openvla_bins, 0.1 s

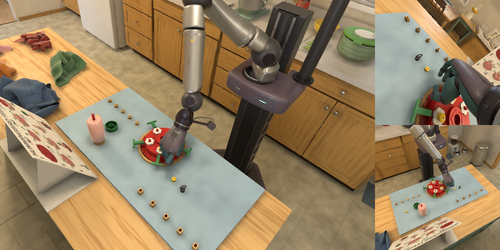R -50 132 963, -8 70 71, -54 57 -62, 14, tips 17 26 107, 17 68 107, 6 44 74, -10 40 65, -21 39 59. Base. Camera 843, 9 -70 -71

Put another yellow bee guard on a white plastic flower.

127 138 127 129 124 125 39 128 128 128 128 128 128 128 128 128 128 128 128 128 128 128 128 128 128
